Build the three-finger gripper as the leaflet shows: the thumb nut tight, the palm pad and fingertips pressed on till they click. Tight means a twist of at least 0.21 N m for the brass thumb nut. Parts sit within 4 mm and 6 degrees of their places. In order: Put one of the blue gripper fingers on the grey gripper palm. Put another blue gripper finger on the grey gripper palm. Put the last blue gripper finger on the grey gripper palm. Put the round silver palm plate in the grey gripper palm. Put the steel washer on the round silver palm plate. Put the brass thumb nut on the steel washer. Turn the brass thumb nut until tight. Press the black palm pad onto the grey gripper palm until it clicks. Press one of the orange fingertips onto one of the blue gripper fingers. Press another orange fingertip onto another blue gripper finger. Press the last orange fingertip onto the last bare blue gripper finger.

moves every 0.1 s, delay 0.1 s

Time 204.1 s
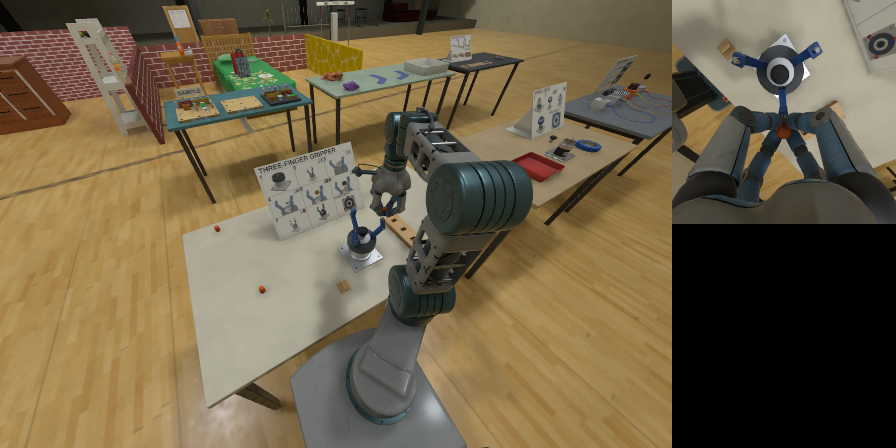C546 R538617382500600500578500563014t500484657i516500657m500516657r483500657e545544310 E476547

hold
R500503500500501500500
R500506500
R500508500
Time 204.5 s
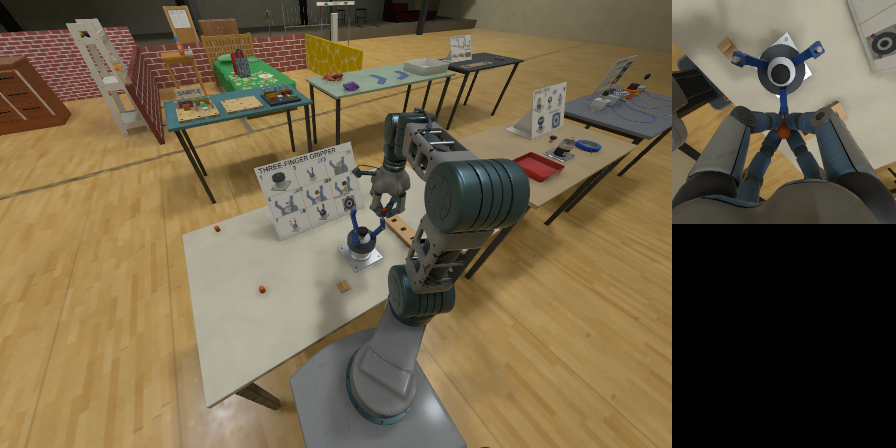C546 R538618382500600500578500563014t500484657i516500657m500516657r483500657e545544311 E476547

R500508500
R500509500
R500509500
R500508500
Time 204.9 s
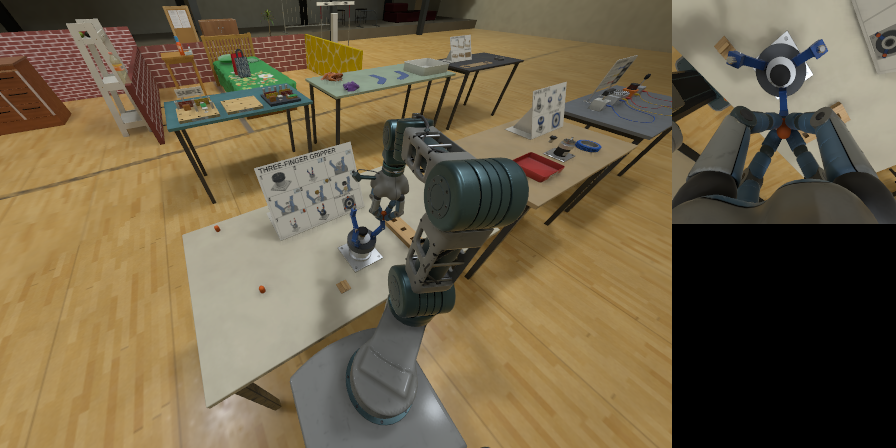C546 R537622382500600500578500563014t500484657i516500657m500516657r483500657e545544311 E476547

R500508500
R500508500
R500507500
R499506500
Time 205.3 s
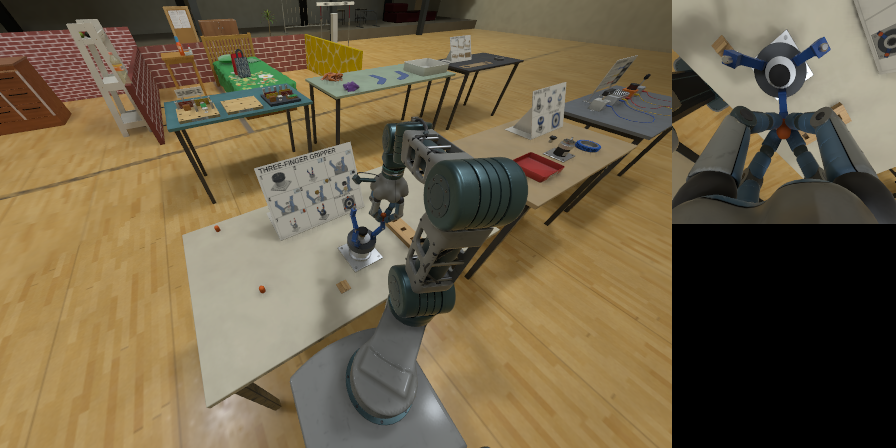C546 R538623382500600500578500563014t500484657i516500657m500516657r483500657e545544312 E476547

hold
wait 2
R500501500
R500498500
R500498500
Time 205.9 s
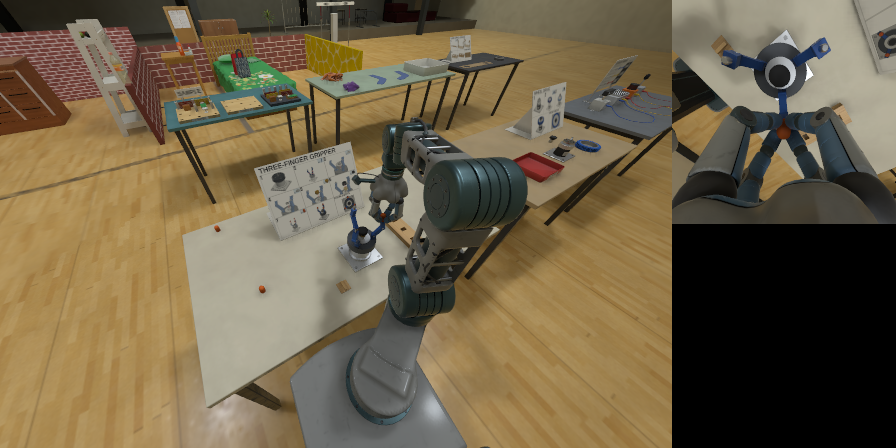C546 R538623382500600500578500563014t500484657i516500657m500516657r483500657e545544312 E476547

R500498500
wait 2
Rt500504498i494500497m500494497r506500497
Rt500501500i500500499m500500499r501500500
Rt500498500i502500500m500502500r498500500
Rt500496500i504500500m500504500r496500500
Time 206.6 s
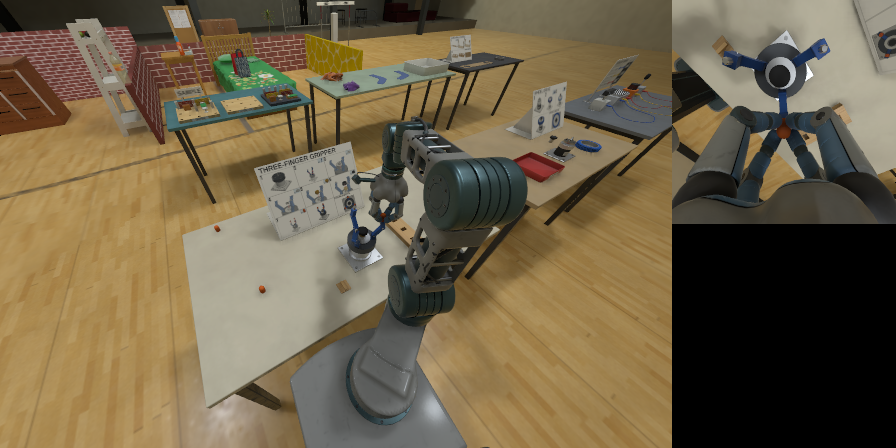C546 R537623382500600500578500563016t500483657i517500658m500518657r482500658e545544311 E476547

Rt500494500i506500500m500506500r494500500
Rm500505500r496500500
hold
Rm500501500
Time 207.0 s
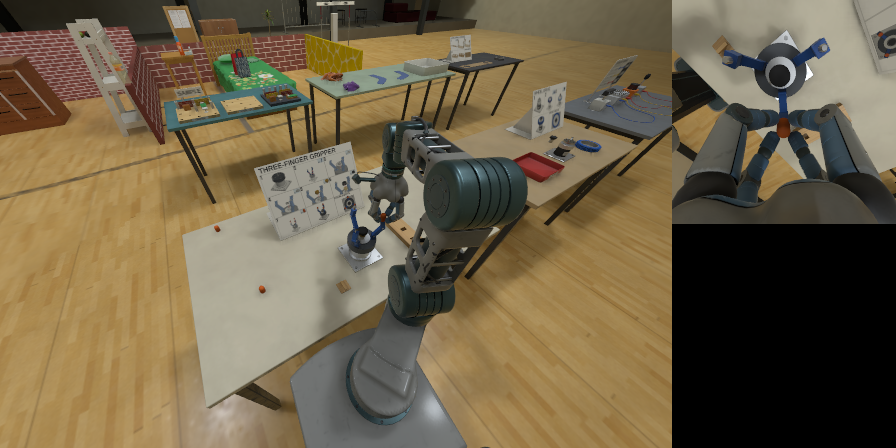C546 R538623382500600500578500563027t500477657i523500658m500523657r477500658e545544311 E476547

R500494500
R500484500e503500498
R499474500t500498500i502500500m500502500r498500500e503500498
R500467500
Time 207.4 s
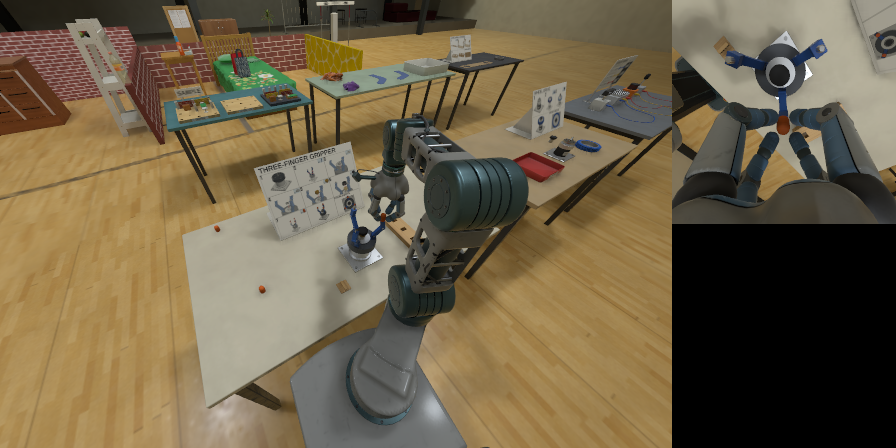C546 R538618382500600500578500563028t500476657i524500658m500524657r477500657e546544311 E476547

R494470499503500501500r498500500
R484480497510499502500
R469492494515497504500
R453500491518495507500
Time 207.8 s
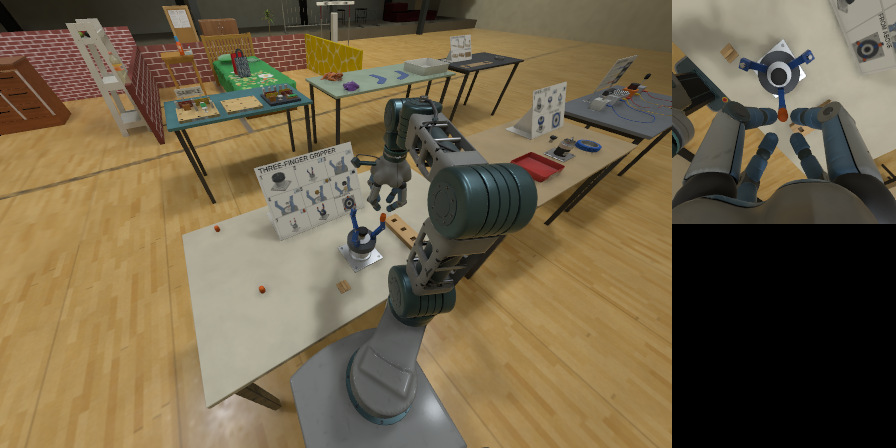C546 R533608381498600509577495563032t500475658i525500658m500525657r475500658e546545302 E476547

R443506488518495509500
R439510485516495510500
R439512483512494511500
R439514482508493511500e514510495
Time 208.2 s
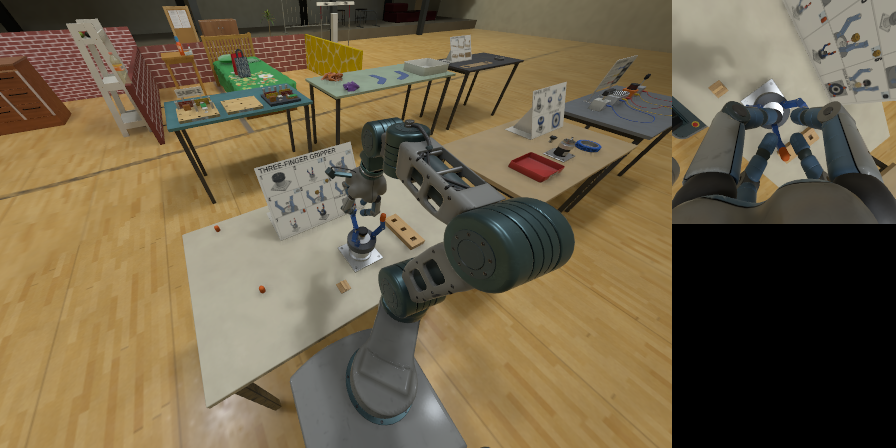C546 R509610377485593532574489567032t500474658i525500658m500525657r475500658e550550290 E476547

R440515481505493509500e511507506
R441517479502493507500
R442518478500493506500
R443520476498493503500
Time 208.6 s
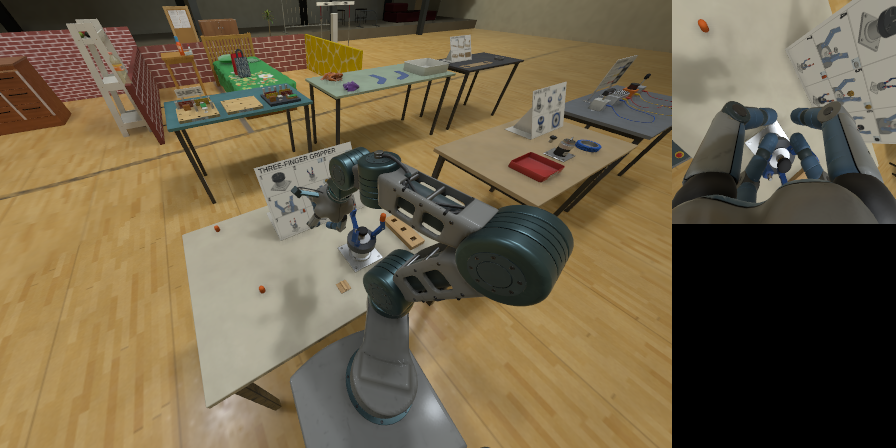C546 R484617369471589536568493573032t500474658i525500658m500525657r475500658e552552295 E476547

R444522475496494500500
R445524474494494498500
R448525473492494495500
R450528472490494493500
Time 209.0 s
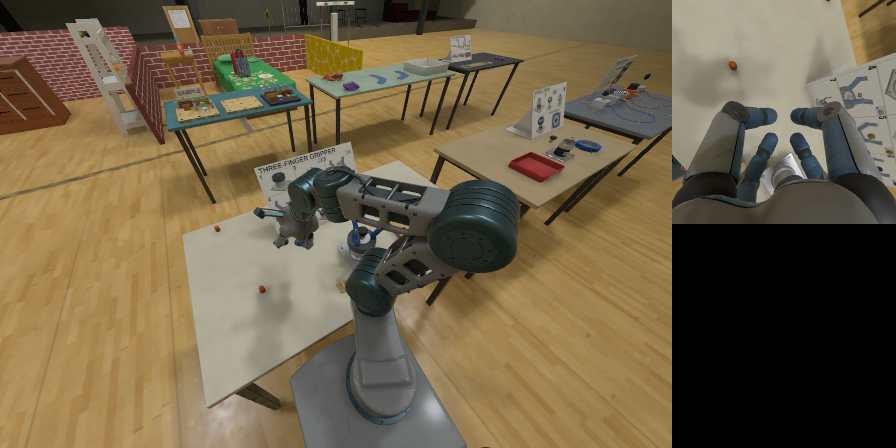C546 R460626358469591527561497579032t500474658i525500658m500525657r475500658e537547306 E476547

R452533473489494490500
R455538473489494487500
R462542476489495485500
R471547482490496484500
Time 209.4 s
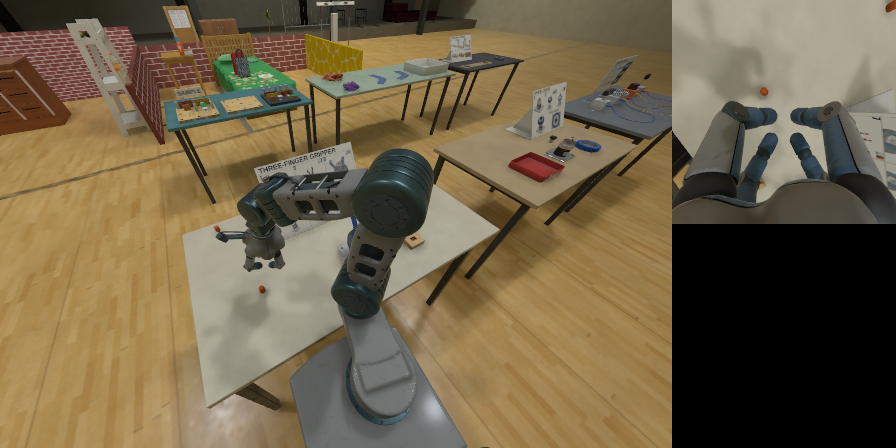C546 R441641346484598510554500584032t500474658i525500658m500525657r475500658e506544315 E476547

R482544489492497487500
R492534495495499493500
R499520499498500498500
R501508500
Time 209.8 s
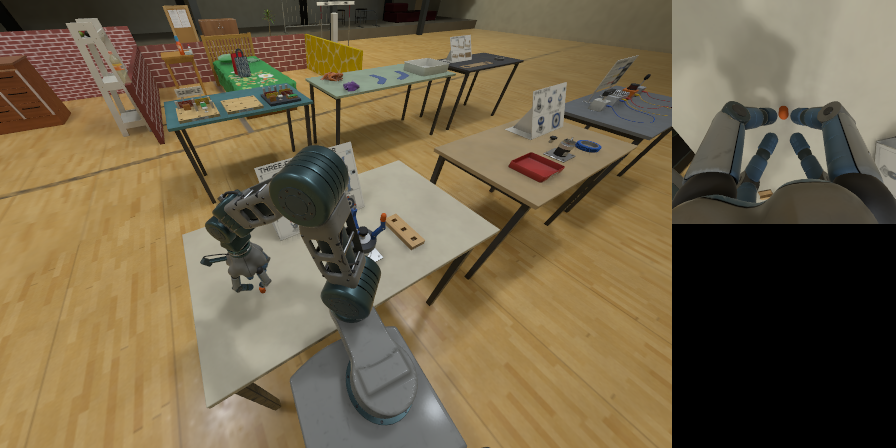C546 R435658341500600500552500585032t500474658i525500658m500525657r475500658e487548321 E476547

R501502500
hold
hold
hold
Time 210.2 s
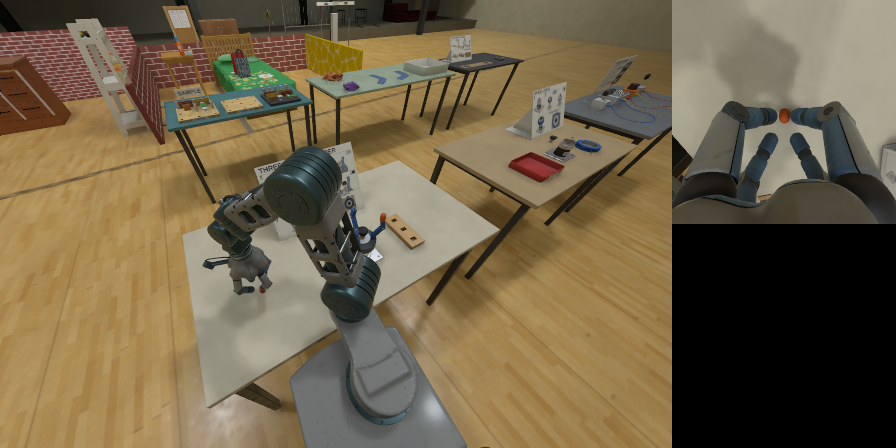C546 R435659341500600500552500585032t500474658i525500658m500525657r475500658e487548321 E476547

R501508501500499499500
R503517502
R502521502
R501520501
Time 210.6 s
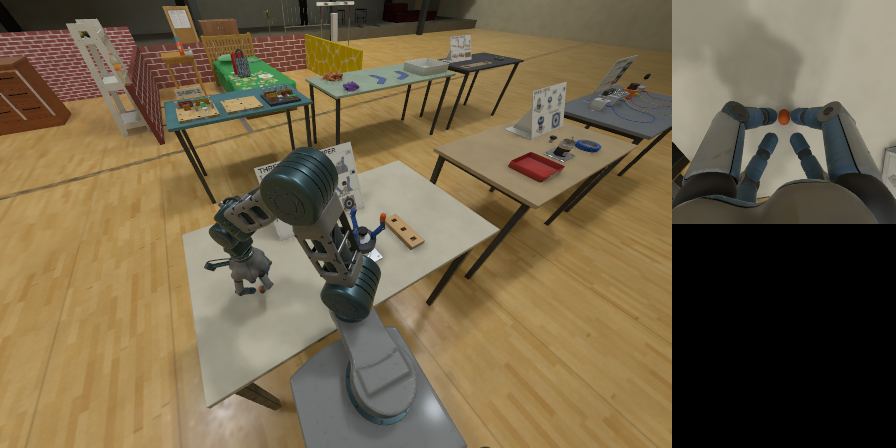C546 R436664342501600500551500586032t500474658i525500658m500525657r475500658e483550322 E476547

R501516500
R500511500
R500505500
R500503500
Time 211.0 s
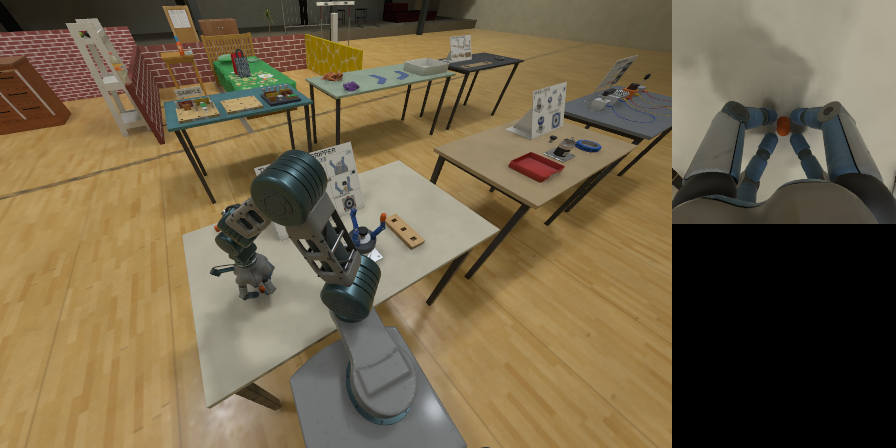C546 R436670342501600500551500586032t500474658i525500658m500525657r475500658e480551324 E476547

hold
hold
Rt500505500i494500500m500495500r505500500
hold
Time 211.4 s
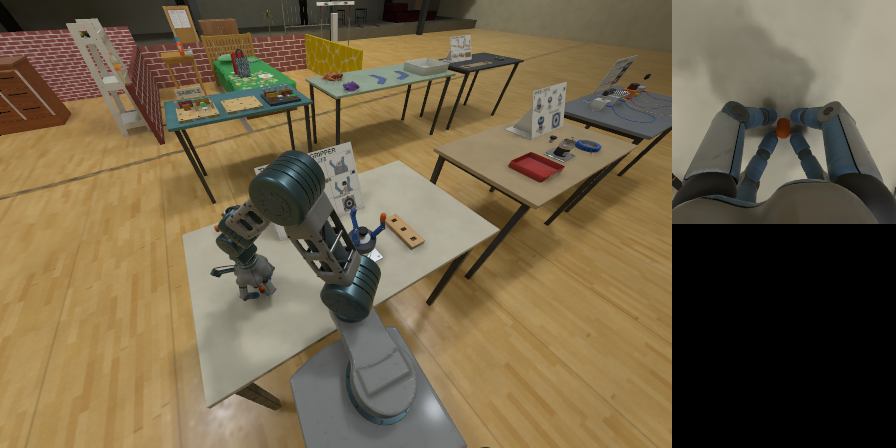C546 R436670342501600500551500586030t500475658i524500658m500525657r475500658e480551324 E476547

Rt500505500m500495500r505500500
Rt500505500i494500500m500495500r505500500
Rt500505500i494500500m500495500r505500500
Rt500505500i494500500m500495500r505500500
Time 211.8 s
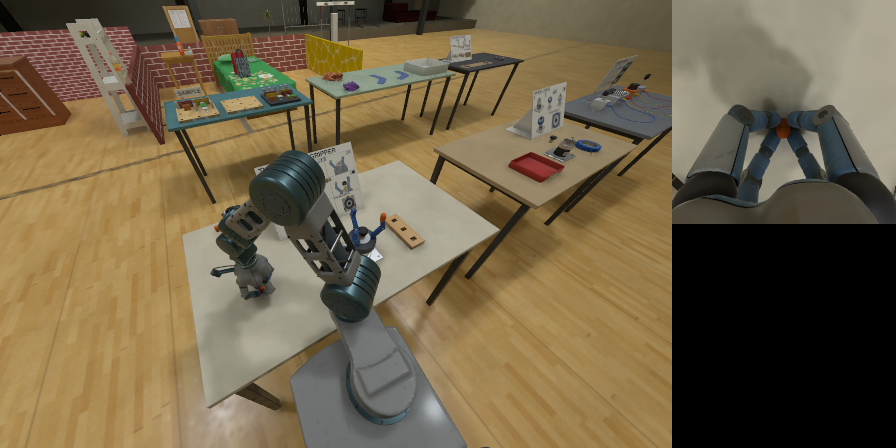C546 R436670342501600500551500586017t500482658i517500658m500518658r481500658e480551324 E476547

R500499500t500501500i499500500m500495500r501500500
R500497500t500503498i495500497m500496497r505500497
R500494500t500506496i490500494m500491495r510500495
R501487500t500509495i486500492m500488493r514500493
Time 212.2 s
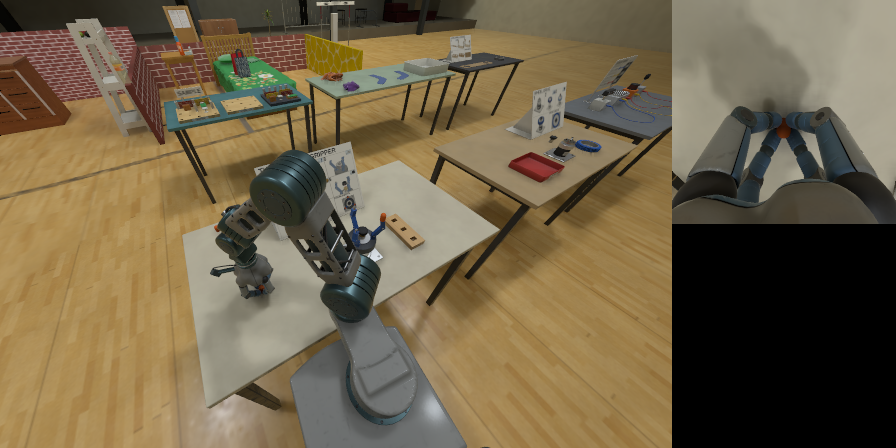C546 R436669342501600500551500586015t500483657i516500658m500517657r483500658e481551323 E476547

R501481500t500508496i487500493r513500494
R500478500
R499478500i488500494
R500486500
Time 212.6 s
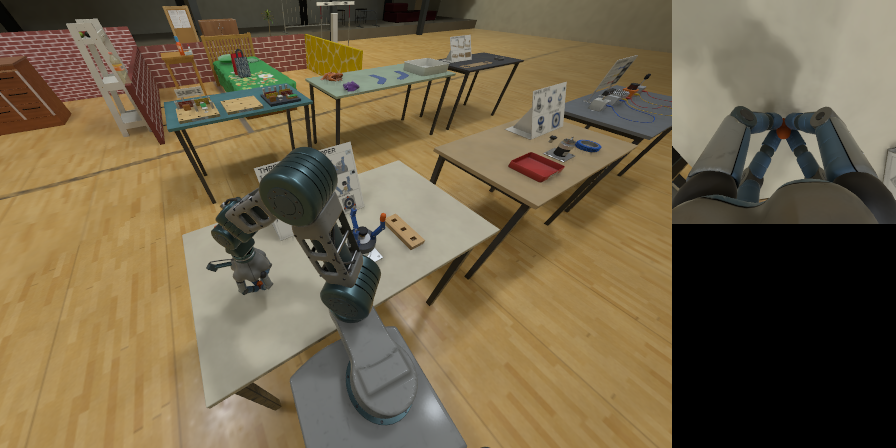C546 R436660342500600500551500586014t500484657i516500657m500517657r483500657e486548321 E476547

R500495500
hold
R500500500
hold
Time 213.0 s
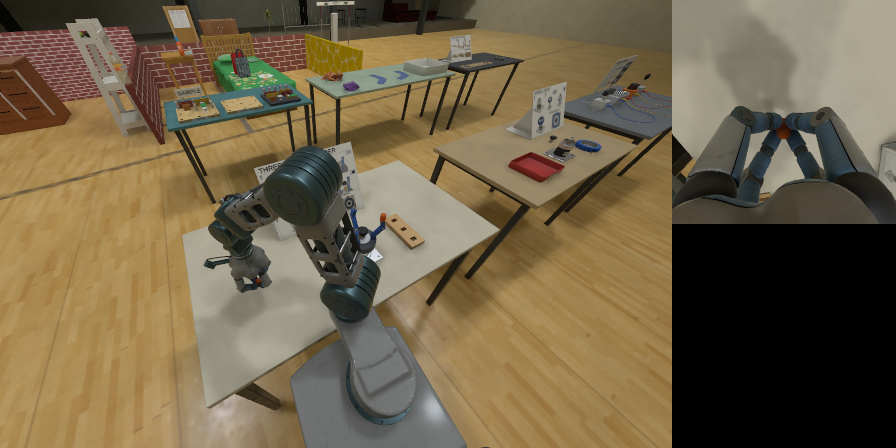C546 R436659342501600500551500586014t500484657i516500657m500517657r483500657e487548321 E476547

R502491501502501503500e515498499
R505476503504503509500e536492493
R514461509507506515500
R524454516509509519500
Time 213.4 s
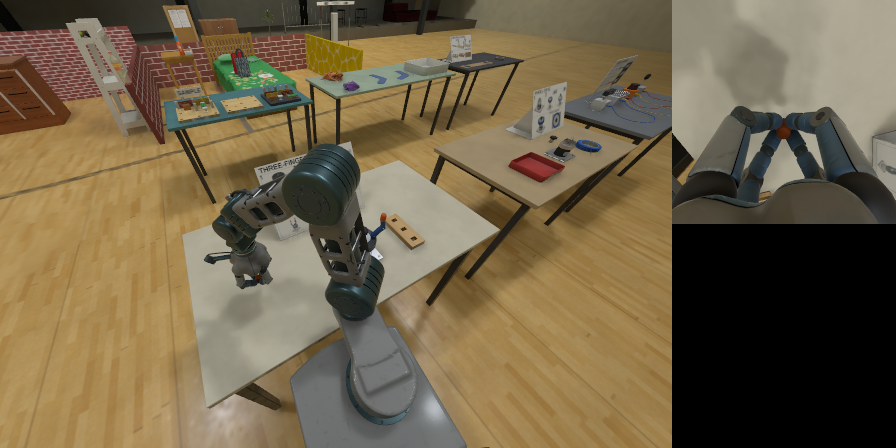C546 R438650344489599506555501583014t500484657i516500657m500517657r483500657e501545318 E476547

R535454523510512520500
R543458527509513518500e583506477
R547463527508514514500e575508483
R550468527505514510500e566507487
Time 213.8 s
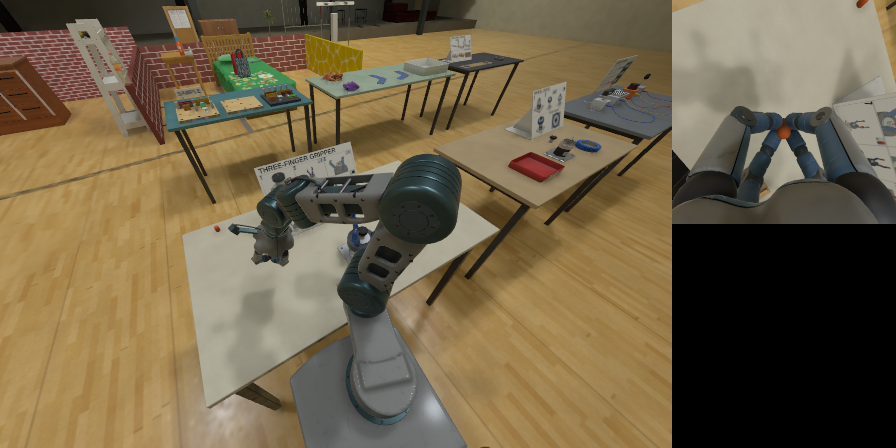C546 R454632355466591524569507572014t500484657i516500657m500517657r483500657e536546309 E476547

R553471525502515507500e554505486
R556474523500515503500e542505480
R557476519497515499500e527504476
R558479517494515495500e514502478
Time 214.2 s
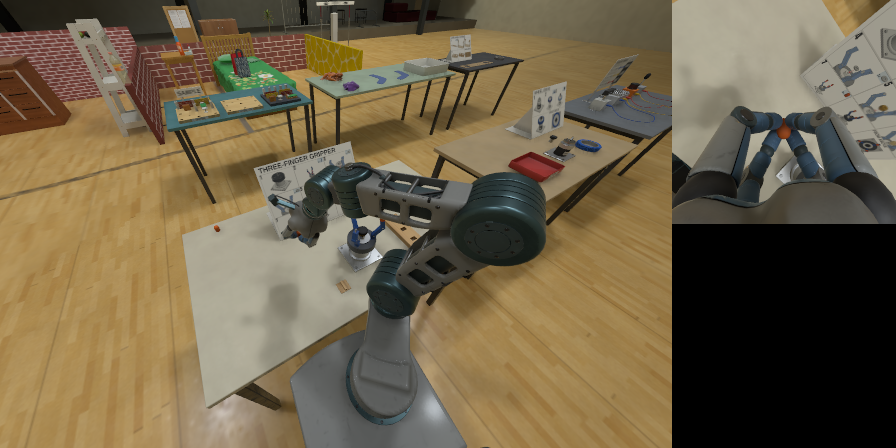C546 R478620365467589532582511556014t500484657i516500657m500517657r483500657e555548300 E476547

R560481514490515491500
R562484510486515488500
R559488506482515486500
R553494504479513485500
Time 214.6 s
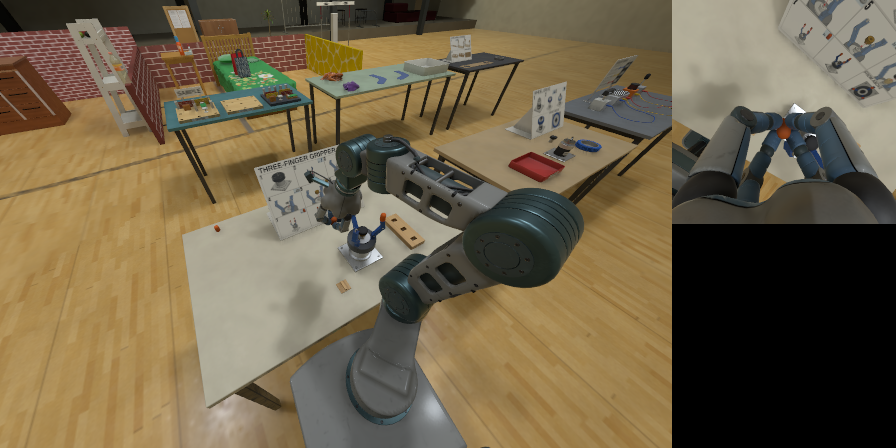C546 R504613368486597520593506535014t500484657i516500657m500517657r483500657e553547296 E476547

R539502502480510487500
R520511501487506491500
R506513500494503495500
hold
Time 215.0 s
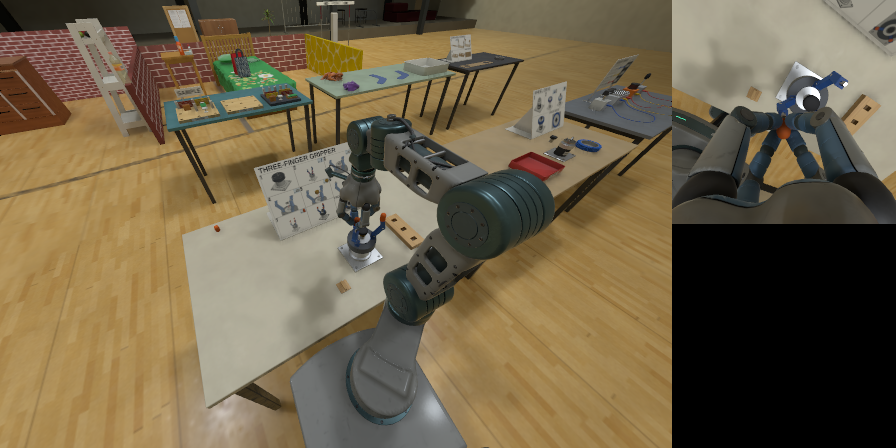C546 R515616368500600501597500525014t500484657i516500657m500517657r483500657e548545303 E476547

R500502500499500499500
hold
hold
R499503501
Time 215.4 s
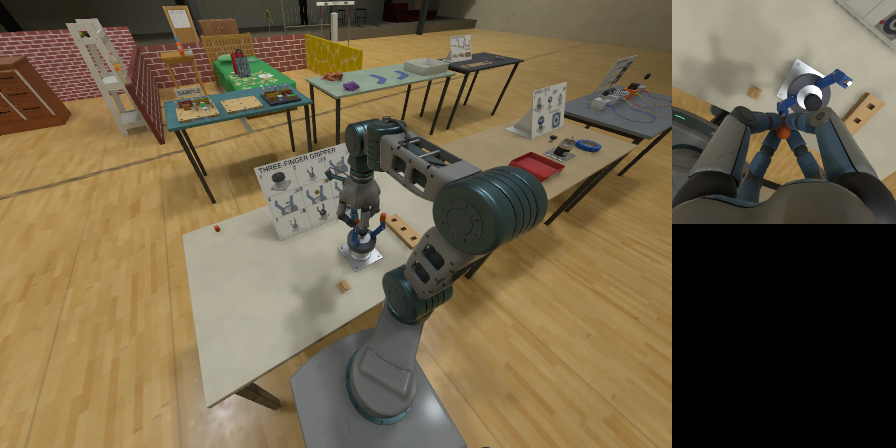C546 R515616368500600500597500525014t500484657i516500657m500517657r483500657e547545304 E476547

R499507501
R499509501
R500509500500500501500
R500509500
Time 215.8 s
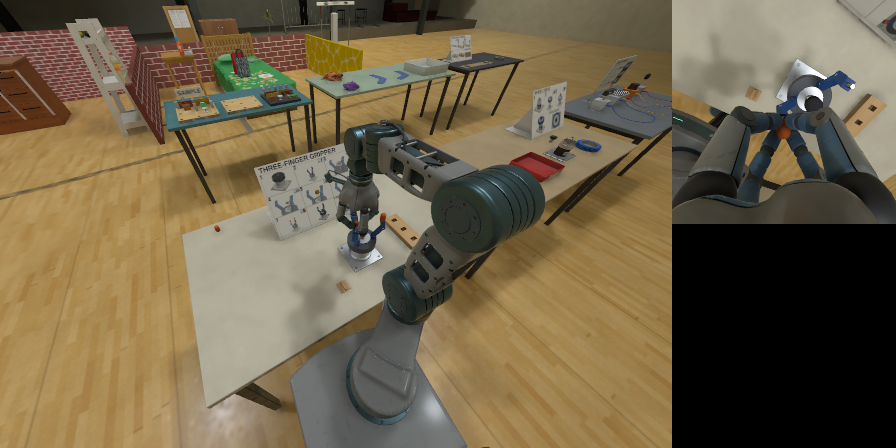C546 R515620369500600500597500525014t500484657i516500657m500517657r483500657e547544305 E476547

R500509500
R500508500
R500508500
R500508500t500506497r513500493
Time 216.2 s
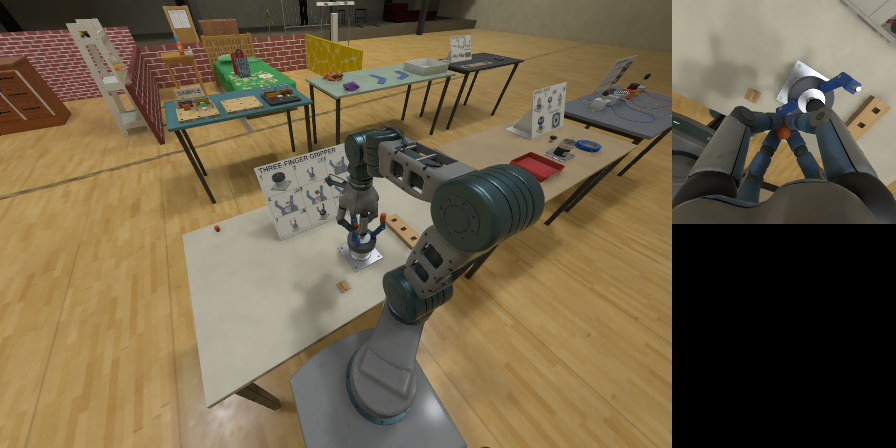C546 R515622369500600500597500525014t500484657i516500657m500516657r483500657e547544305 E476547

R500508500
hold
hold
hold
R500501500
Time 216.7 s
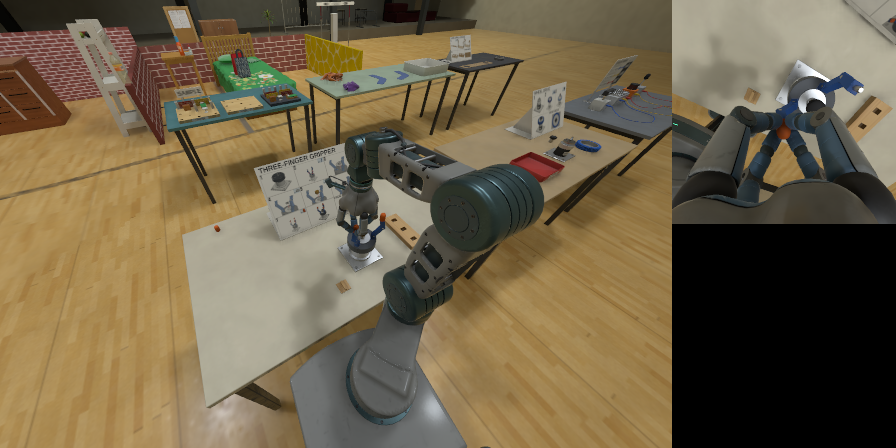C546 R515623369500600500597500525014t500484657i516500657m500516657r483500657e547544305 E476547

R500499500
R500498500
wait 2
Rt500505498i491500496m500491496r510500495
Rt500502500i497500499m500497499r503500499
Rt500499500i501500500m500501500r499500500
Rt500497500i503500500m500503500r497500500
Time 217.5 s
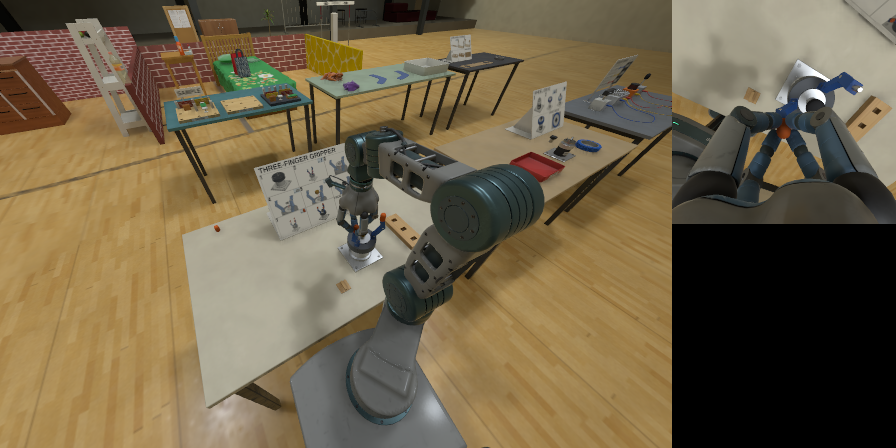C546 R515623368500600500597500525016t500483658i517500658m500518657r482500658e547544305 E476547

Rt500495499i505500499m500505499r495500499
hold
Rt500497500i504500500m500503500r497500500
Ri503500500
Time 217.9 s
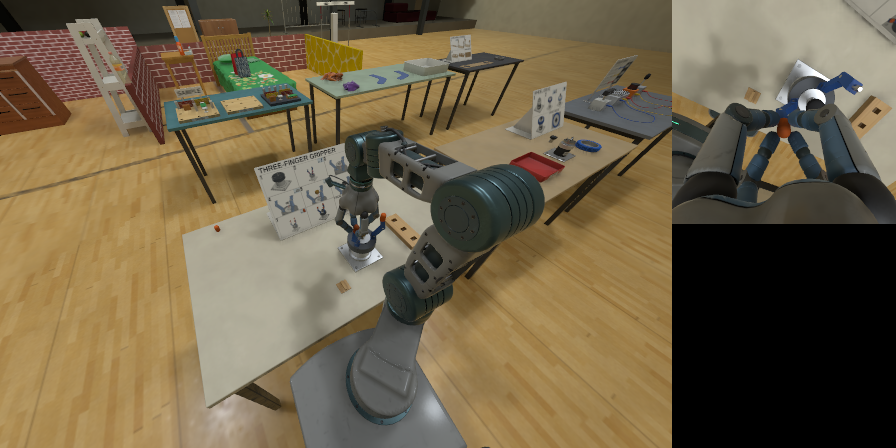C546 R515623368500600500597500525025t500478657i521500657m500522657r478500657e547544305 E476547

R500498500t500497501i504500501m500503501r497500501
R500488500i503500500
R499477501501500501500
R495464503504500503500
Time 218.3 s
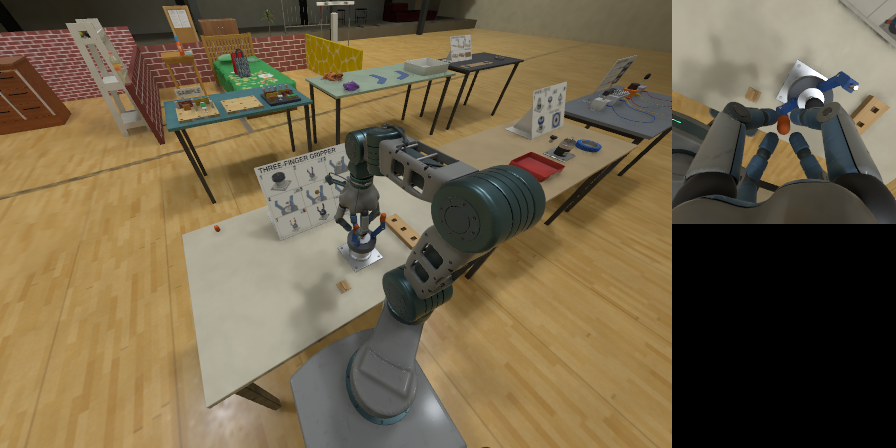C546 R515618369499600501597501525030t500475658i525500657m500524657r475500657e547545304 E476547

R487456505507500504500t500499500m500501500
R470458509506500503500
R454466514505500504500
R447479513512500510500e499499505
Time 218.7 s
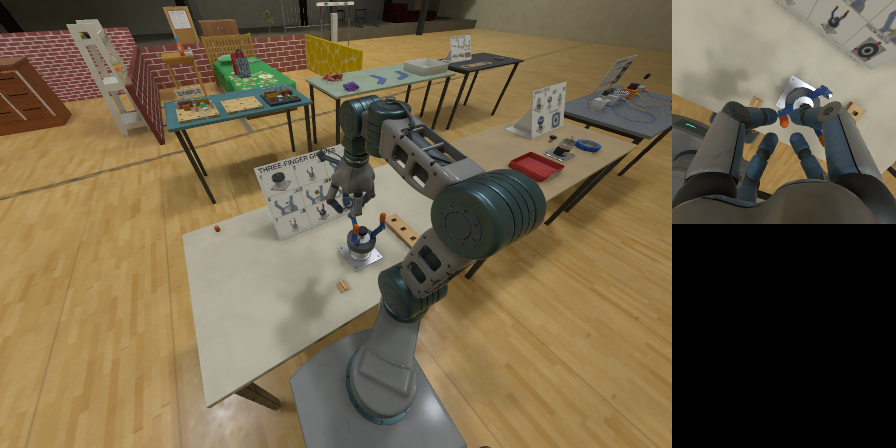C546 R503601373493599510597504525032t500475658i525500657m500525658r475500658e544545305 E476547

R451490507521500518500e518505482
R465495500523500519500e527509473
R478499499518500516500
R489501500511499509500
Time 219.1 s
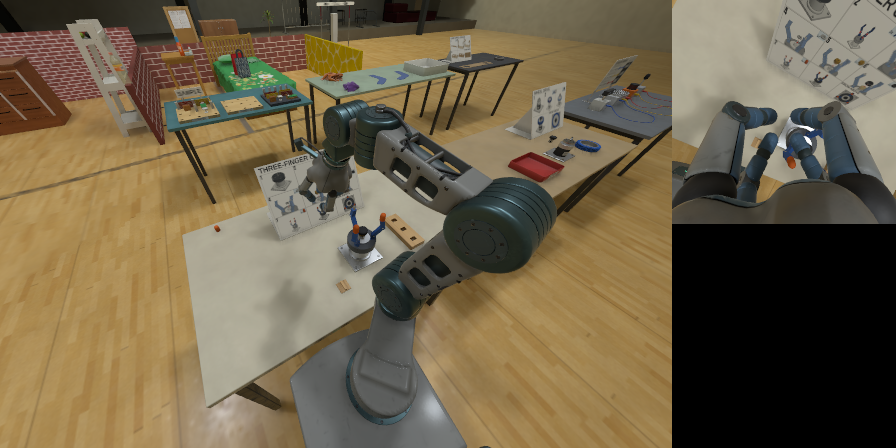C546 R487598375472589536594519528032t500474658i525500657m500525658r475500658e553548297 E476547

hold
R499500500
hold
hold
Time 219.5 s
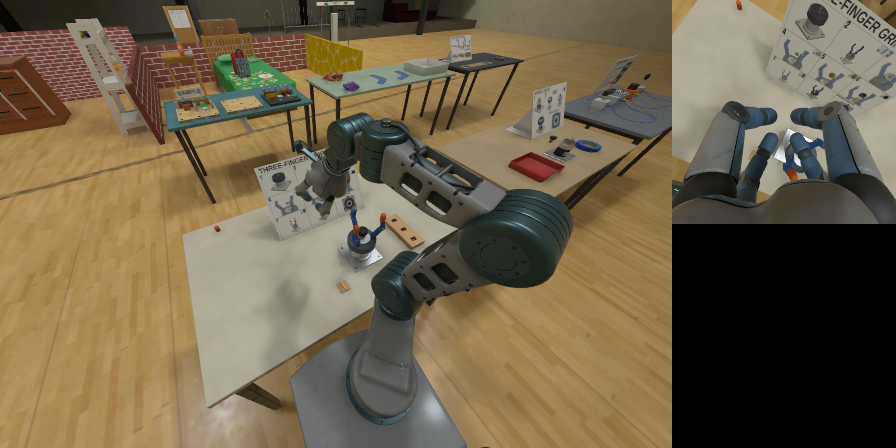C546 R486598375469587539593520530032t500474658i525500657m500525658r475500658e554549296 E476547

R500498500
R500492500e500492500
R500483500e500483500
R500476500e500478500
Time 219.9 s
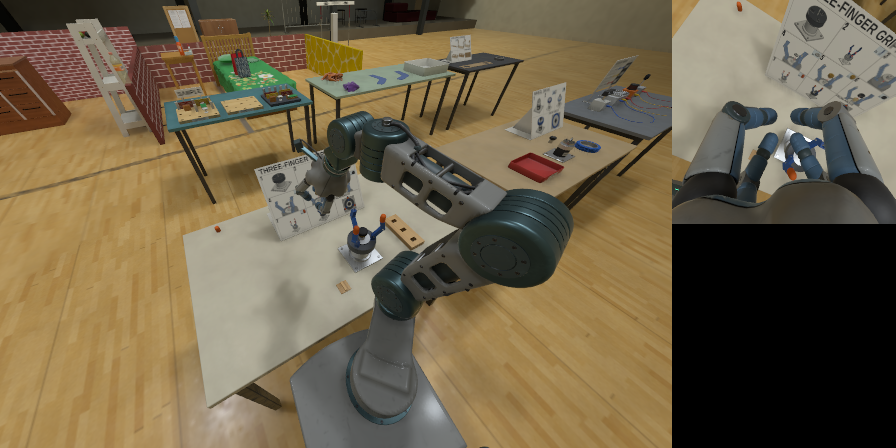C546 R486597375469586539593520530032t500474658i525500657m500525658r475500658e554549296 E476547

R500474500e499478501
R500476500e500479500
R500481500e500479500
R500489500e501482500
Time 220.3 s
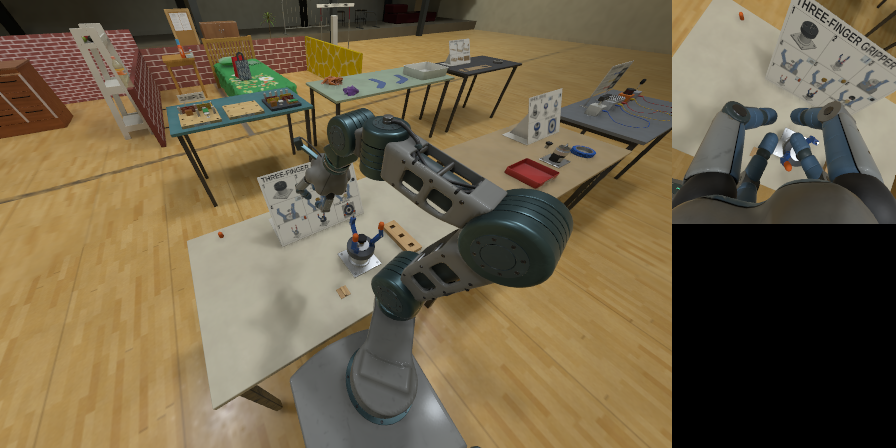C546 R486596375469586539593520530032t500474658i525500657m500525658r475500658e554549296 E476547

R500496500
hold
hold
hold
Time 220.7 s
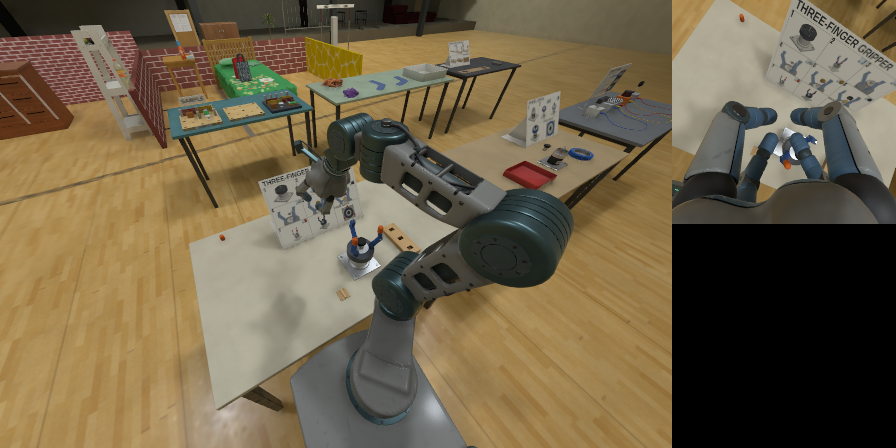C546 R486598375469587539593520530032t500474658i525500657m500525658r475500658e554549296 E476547

hold
B504500498
B514500492
B528500484
B542499475
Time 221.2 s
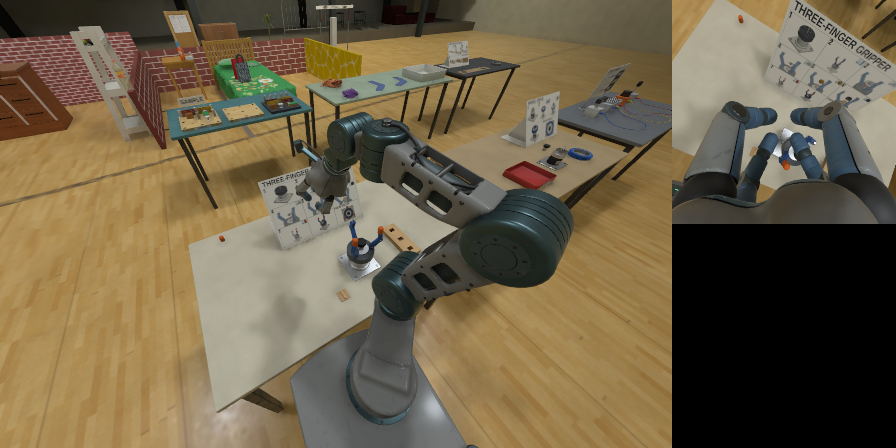C546 R486597375469586540593520530032t500474658i525500657m500525658r475500658e554549299 E476547

B552498469
B556498467
R501500501 B556498469
B553498472
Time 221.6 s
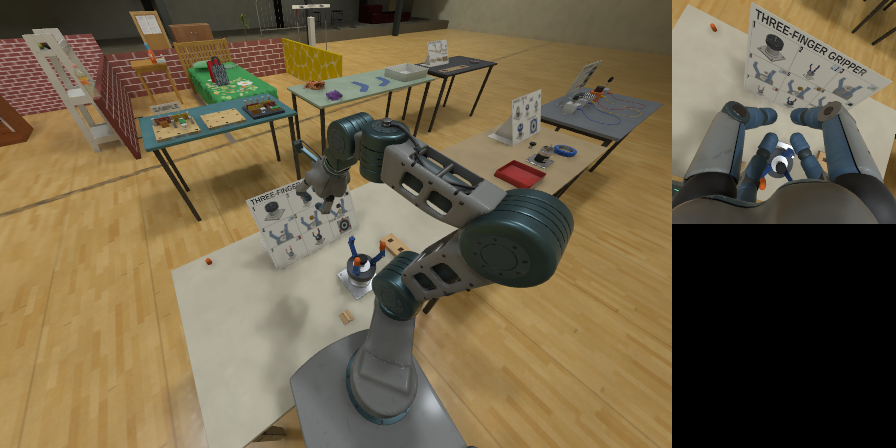C547 R486598375469587539593520530032t500474658i525500657m500525658r475500658e554549298 E476547

B545499476
B532499484
R500499498 B518500491
hold
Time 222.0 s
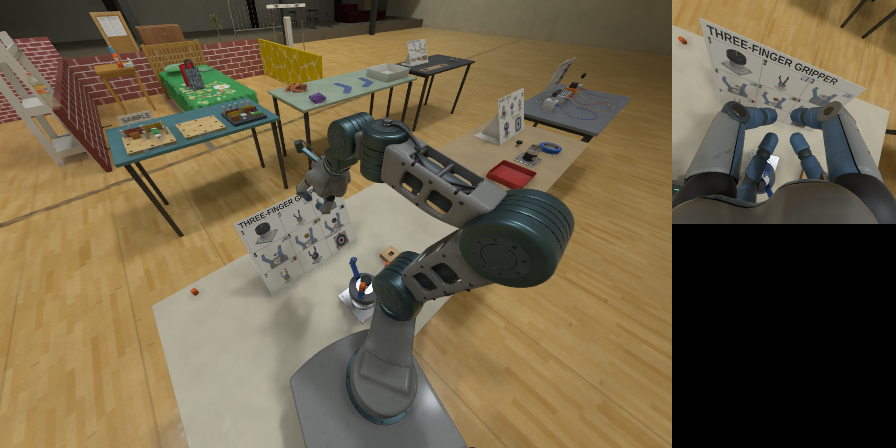C547 R486598375469587539593520530032t500474658i525500657m500525658r475500658e554548296 E476547

hold
hold
hold
hold
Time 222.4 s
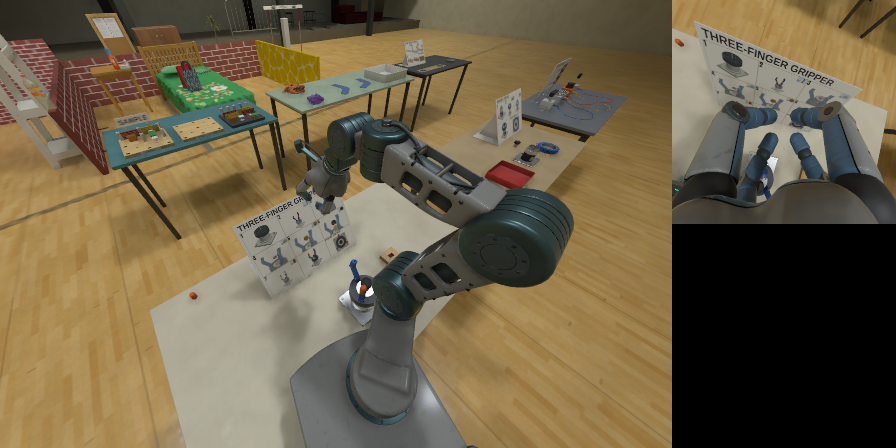C546 R486598375469586539593520530032t500474658i525500657m500525658r475500658e554549296 E476547

hold
B500500499
B497500492
B491500479
B484501464
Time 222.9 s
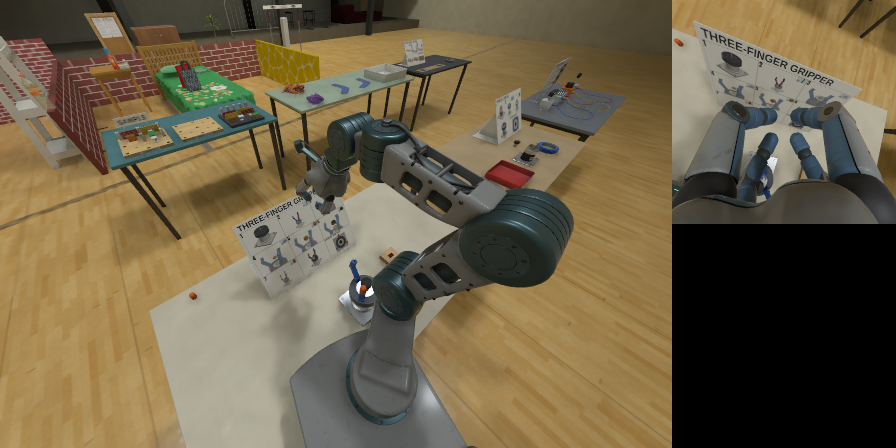C547 R486598375469587539593520530032t500474658i525500657m500525658r475500658e555548295 E476547

R502499499 B478501451
B473501442
B470502435
R501500500 B468502429
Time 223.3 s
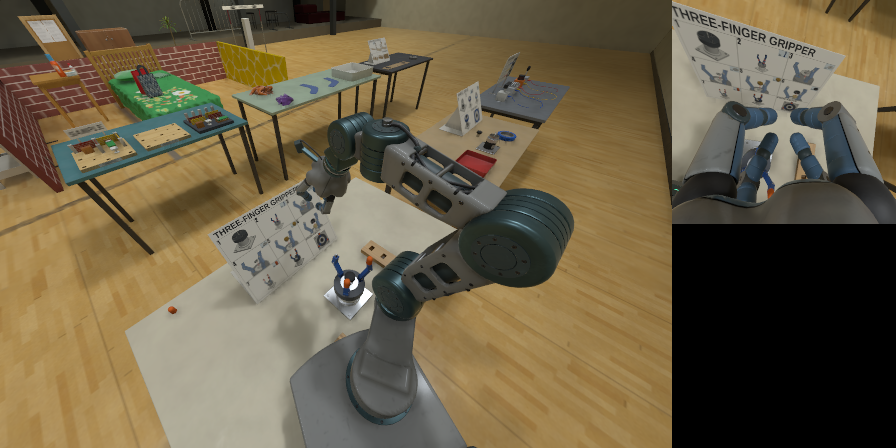C546 R486598375469587539593520530032t500474658i525500657m500525658r475500658e556548294 E476547

R501500500 B468502428
B468502431
B470502435
B474502443
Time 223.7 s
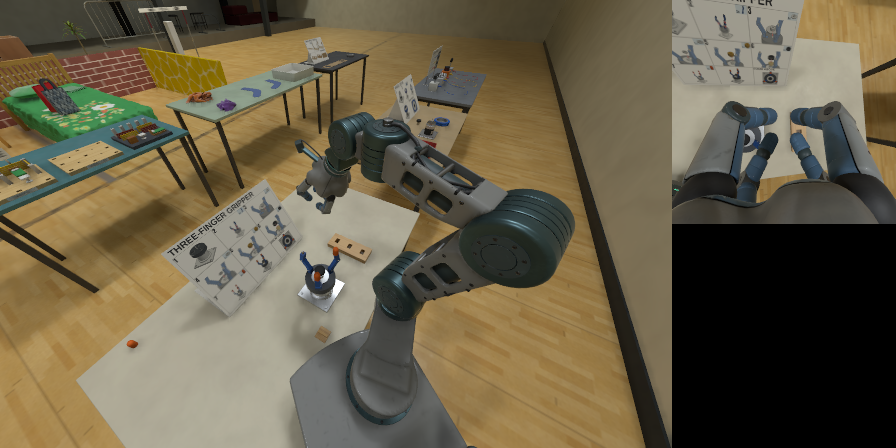C546 R486598375469586539593520530032t500474658i525500657m500525658r475500658e556548294 E476547

B479501453
B484501467
R498500500 B490501480
B497500494
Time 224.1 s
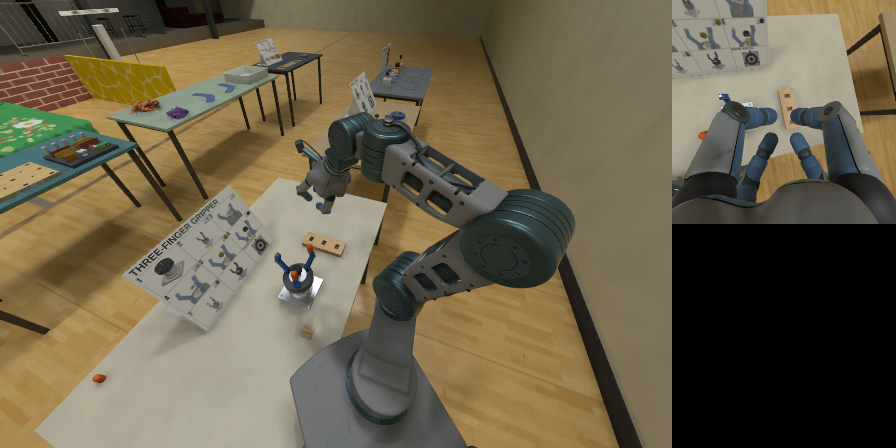C546 R486598375469586539593520530032t500474658i525500657m500525658r475500658e554549296 E476547

B501500507
B503500519
B505500530
R499500500 B507501540
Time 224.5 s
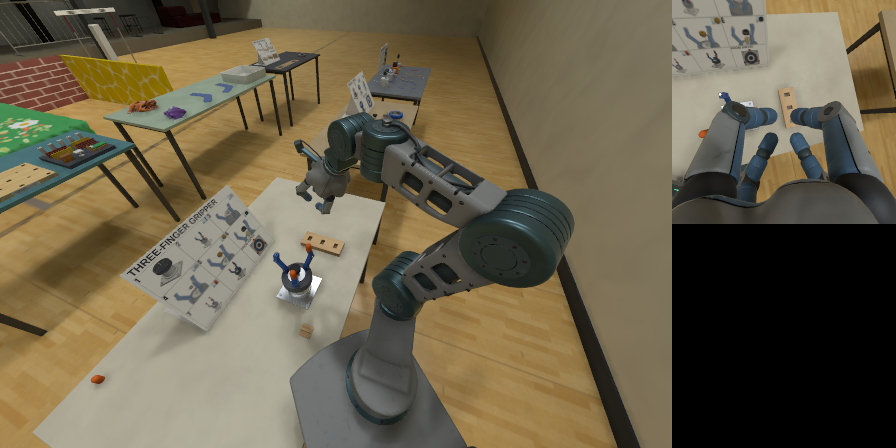C546 R486598375469586539593520530032t500474658i525500657m500525658r475500658e553549297 E476547

B509501549
R499500500 B511501558
R499500499 B512501564
B512501570
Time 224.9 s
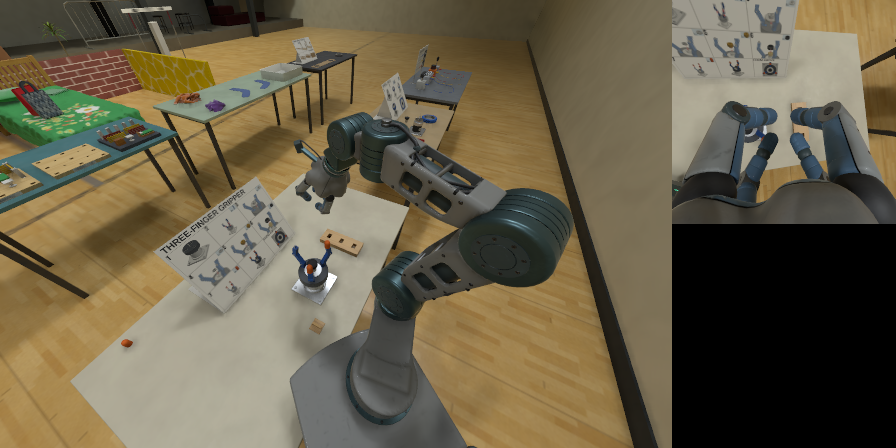C546 R486598375469586539593520530032t500474658i525500657m500525658r475500658e553549297 E476547

B512501574
B513501576
B514501577
B513501576
